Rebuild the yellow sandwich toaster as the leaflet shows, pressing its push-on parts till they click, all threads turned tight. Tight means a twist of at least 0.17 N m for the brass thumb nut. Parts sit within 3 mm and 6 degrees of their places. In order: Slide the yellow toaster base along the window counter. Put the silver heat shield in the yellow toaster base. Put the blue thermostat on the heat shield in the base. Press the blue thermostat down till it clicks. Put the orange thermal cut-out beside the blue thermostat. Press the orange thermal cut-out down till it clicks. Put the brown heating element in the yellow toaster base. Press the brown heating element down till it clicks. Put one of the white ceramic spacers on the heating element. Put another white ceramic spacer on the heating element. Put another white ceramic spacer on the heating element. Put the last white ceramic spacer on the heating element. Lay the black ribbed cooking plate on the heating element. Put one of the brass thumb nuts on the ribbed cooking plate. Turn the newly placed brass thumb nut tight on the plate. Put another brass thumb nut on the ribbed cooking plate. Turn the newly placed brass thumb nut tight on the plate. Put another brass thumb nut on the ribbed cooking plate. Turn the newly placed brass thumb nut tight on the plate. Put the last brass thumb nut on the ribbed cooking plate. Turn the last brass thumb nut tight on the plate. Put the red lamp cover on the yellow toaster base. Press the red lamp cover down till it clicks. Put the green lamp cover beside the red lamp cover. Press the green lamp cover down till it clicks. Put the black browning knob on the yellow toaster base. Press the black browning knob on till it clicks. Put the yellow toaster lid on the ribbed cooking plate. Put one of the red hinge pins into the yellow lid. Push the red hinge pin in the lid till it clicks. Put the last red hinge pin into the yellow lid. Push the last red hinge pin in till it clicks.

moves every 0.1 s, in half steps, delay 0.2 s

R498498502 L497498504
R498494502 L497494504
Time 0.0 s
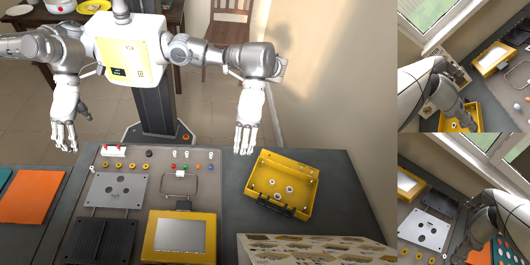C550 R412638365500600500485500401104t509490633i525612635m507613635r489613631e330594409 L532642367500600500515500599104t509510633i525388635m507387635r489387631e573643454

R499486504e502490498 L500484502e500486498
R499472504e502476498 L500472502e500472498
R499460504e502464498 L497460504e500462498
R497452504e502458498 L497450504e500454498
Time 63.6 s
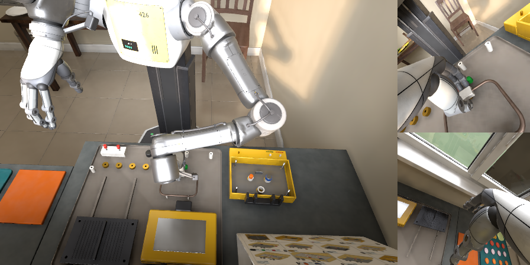C550 R421598354500600500471500404104t509490633i525612635m507613635r489613631e347554409 L482701368500600500495500400030t515472634i526426635m507426635r489457571e552635380

Lt501495500i500505500m500506500
Lt501496500i500505500m500506500
Lt500501500i500505500m500501500
Lt501494498i499502499m499503498
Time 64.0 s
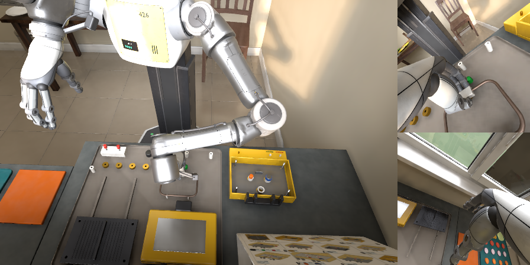C550 R421598354500600500471500404104t509490633i525612635m507613635r489613631e347554409 L482701368500600500495500400020t516468635i526432636m507432636r489457571e552635380

Lt502483495i499506498m499507497r500499497
Lt503472490i498510496m499512495r500500497
Lt503471489i498513495m499513494r500500497
L497494504t503472489i498514495m499514494r500500497
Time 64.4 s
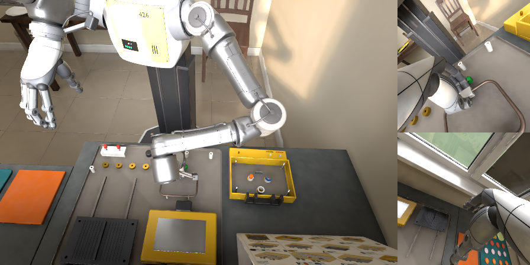C550 R421599354500600500471500404104t509490633i525612635m507613635r489613631e347554409 L482701368500600500495500400017t516466634i526433635m507433635r489456570e552635380

L497480504t503473489r500500497
L500466502t502473489r500500497
L500458500t502473489r500499497
L500458502t502473489r500499497
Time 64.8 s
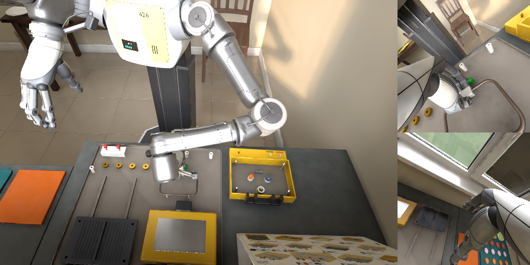C550 R421599354500600500471500404104t509490633i525612635m507613635r489613631e347554409 L482699368500600500495500400016t516465634i525433635m506433635r489456566e552634380

L500474502t502473489r500499497
Lt502473489r500499497
Lt502473489
Lt502473489r500499499
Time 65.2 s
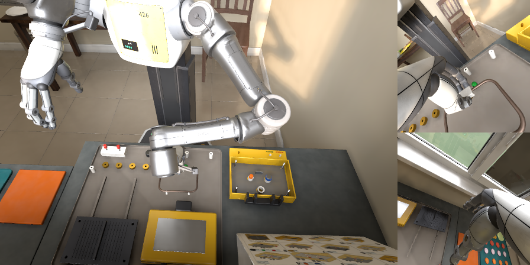C550 R421598354500600500471500404104t509490633i525612635m507613635r489613631e347554409 L482693368500600500495500400016t516465634i526433635m506433635r489455562e553630379

L497494504t502473489r500499499
L497478504t502473489
L500460502t501473490
L500440502t501473490e506462487
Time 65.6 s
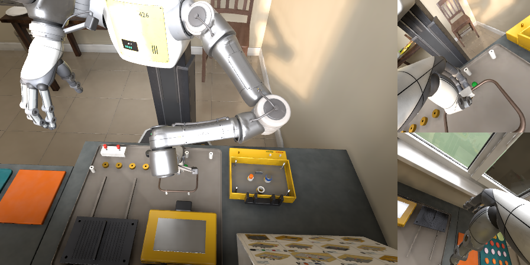C550 R421599354500600500471500404104t509490633i525612635m507613635r489613631e347554409 L482692368500600500495500400016t516465634i526433635m506433635r489454560e553630379

L500426502t501473489e507438481
L498418502t501473489m500513494e505434481
L498418502t501473489e506448487
L499434504t501473489e502464490
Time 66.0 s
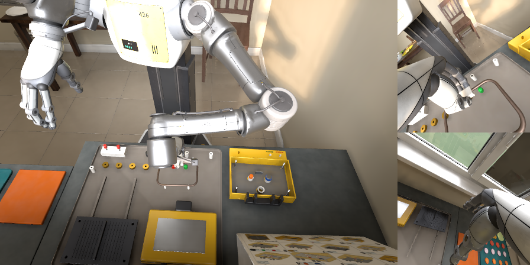C550 R421598354500600500471500404104t509490633i525612635m507613635r489613631e347554409 L482679368500600500495500400016t516465634i526433635m506433635r489454560e555622376

L500452502t501473489
L498472502t501473489
Lt501473489
Lt501473489
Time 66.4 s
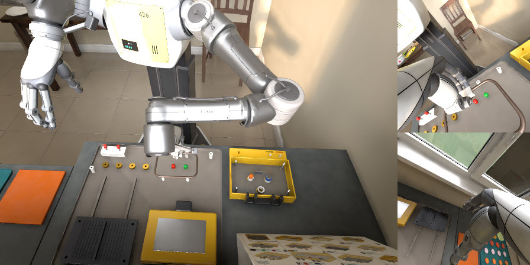C550 R421598354500600500471500404104t509490633i525612635m507613635r489613631e347554409 L482666368500600500495500400016t516465634i526433635m506433635r489454560e556612374

Lt500473489
Lt500473490
Lt500473490
Lt500473489
L496500499500494500500t500473489
L492506497500486500500t500473489e501524506
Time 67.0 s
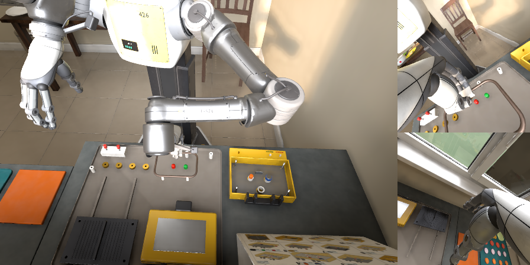C550 R421598354500600500471500404104t509490633i525612635m507613635r489613631e347554409 L482666368500600500495500400016t516466634i526433635m506433635r489454560e556612374

L489510494500478500500t500473489e498542510
L487514490502468500500t500473489e502552516
L486516484502454502500t500473489e503560523
L487516480502442502500t500473490e509570534
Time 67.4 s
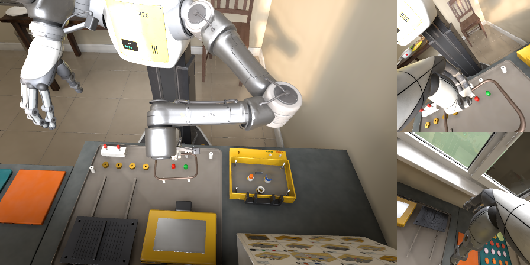C550 R421599354500600500471500404104t509490633i525612635m507613635r489613631e347554409 L480668367500600501507501400016t516465634i526433635m506433635r489454560e556616375

L493516477502432502500t500473490e513578545
L500514474504424503500t500473489e518582557
L513510470504414503500t500473489e524580568
L525508465502408502500t499473489e528578581
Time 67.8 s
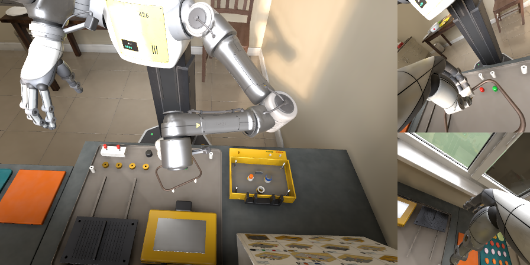C550 R421598354500600500471500404104t509490633i525612635m507613635r489613631e347554409 L478672361498600504557504418016t516466634i526433635m506433635r489454560e560635386

L542506466499404504500t499473489e528578593
L560502465499398504500t499473490e528574605
L578500465499394504500t499473490e525568613
L598498468497390504500t499473490e520562620
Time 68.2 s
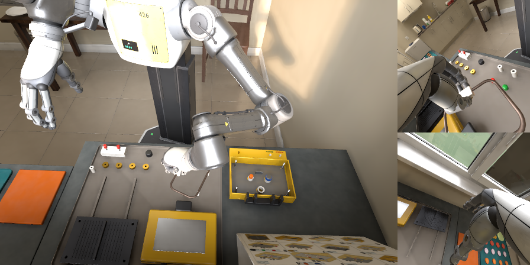C550 R421599354500600500471500404104t509490633i525612635m507613635r489613631e347554409 L487674352493600502597508475016t516465634i526433635m506433635r489454560e566651406

L619496476497388504500t499473489e518552624
L638490485495390503500t499473489e516540624
L652486497496392501500t499473489
L656480510496400499500t499473490
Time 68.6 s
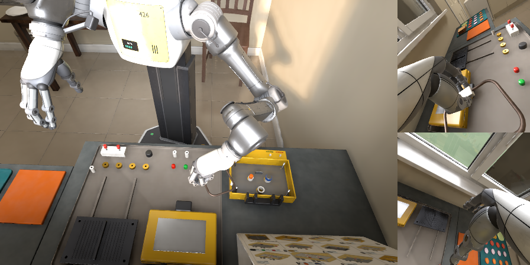C550 R421598354500600500471500404104t509490633i525612635m507613635r489613631e347554409 L508673346490599496589511545016t516466634i526433635m506433635r489454560e570660426

L649476519494410499500t499473490e514504593
L632474526494424497500t499473490e517492577
L609474529496440497500t499473490e515488559
L583476525498456498500t499473489e512488540
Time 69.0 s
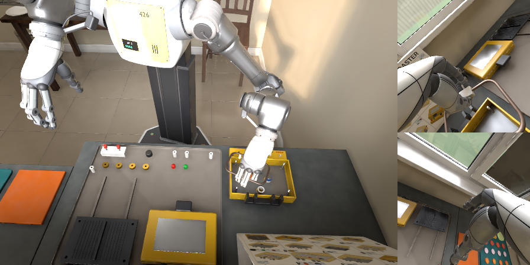C550 R421599354500600500471500404104t509490633i525612635m507613635r489613631e347554409 L541670348494599488537514592016t516466634i526433635m506433635r489454560e573664449

L556482519498472498500t498473490m500513495e509490524
L527490510498486498500t498473490e507494509
Lt498473490
Lt498473489
